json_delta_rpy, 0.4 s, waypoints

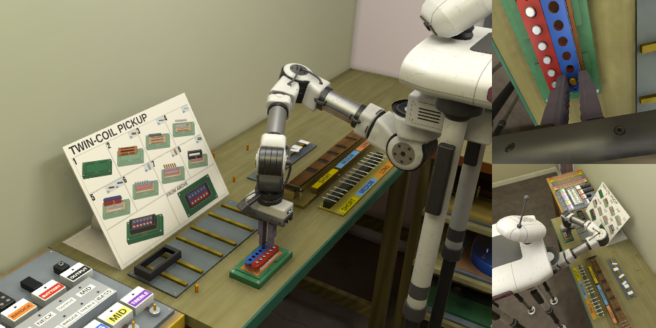R 460 344 52, 1 0 -100, 100 0 1, 12. Base. Camera -175 1440 910, 48 -75 -45, -83 -55 3

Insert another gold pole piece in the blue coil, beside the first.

{"arm": {"position": {"x": 1.7, "y": 1.1, "z": 10.0}, "rotation": {"roll": 0.1, "pitch": 0.7, "yaw": -0.1}}, "base": {"forward": -0.4, "left": -0.1, "turn_left": 0.0}}
